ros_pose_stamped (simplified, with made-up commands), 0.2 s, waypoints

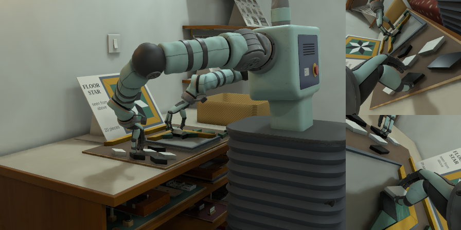R 457 -19 64, 0 0 -100, 70 71 0, 27, tips 12 19 104, 20 58 105, 5 59 105. L 434 270 43, 0 -1 -100, -27 96 -1, 37, tips 13 -16 104, 19 -64 105, 5 -65 105. Base. Camera -441 1390 423, 54 -83 -18, -84 -54 0
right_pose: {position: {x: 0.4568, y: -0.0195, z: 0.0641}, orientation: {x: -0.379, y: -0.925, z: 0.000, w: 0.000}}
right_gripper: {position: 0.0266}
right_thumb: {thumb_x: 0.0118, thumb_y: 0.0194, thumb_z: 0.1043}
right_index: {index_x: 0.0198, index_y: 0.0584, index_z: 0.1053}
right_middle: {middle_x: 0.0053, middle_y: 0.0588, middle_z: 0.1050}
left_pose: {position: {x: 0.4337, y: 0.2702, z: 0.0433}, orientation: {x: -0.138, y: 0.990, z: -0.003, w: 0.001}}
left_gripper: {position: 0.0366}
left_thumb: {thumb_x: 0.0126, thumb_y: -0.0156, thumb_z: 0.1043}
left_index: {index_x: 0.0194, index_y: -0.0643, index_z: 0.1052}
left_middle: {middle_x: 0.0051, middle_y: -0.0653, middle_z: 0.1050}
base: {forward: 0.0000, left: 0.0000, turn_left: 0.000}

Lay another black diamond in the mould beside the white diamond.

right_pose: {position: {x: 0.4570, y: -0.0201, z: 0.0596}, orientation: {x: -0.377, y: -0.926, z: 0.001, w: 0.000}}
right_gripper: {position: 0.0116}
right_thumb: {thumb_x: 0.0121, thumb_y: 0.0296, thumb_z: 0.1023}
right_index: {index_x: 0.0191, index_y: 0.0530, index_z: 0.1042}
right_middle: {middle_x: 0.0053, middle_y: 0.0532, middle_z: 0.1033}
left_pose: {position: {x: 0.4339, y: 0.2706, z: 0.0339}, orientation: {x: -0.141, y: 0.990, z: -0.001, w: 0.003}}
left_gripper: {position: 0.0326}
left_thumb: {thumb_x: 0.0125, thumb_y: -0.0165, thumb_z: 0.1042}
left_index: {index_x: 0.0200, index_y: -0.0631, index_z: 0.1051}
left_middle: {middle_x: 0.0052, middle_y: -0.0640, middle_z: 0.1050}
base: {forward: 0.0000, left: -0.0001, turn_left: 0.000}
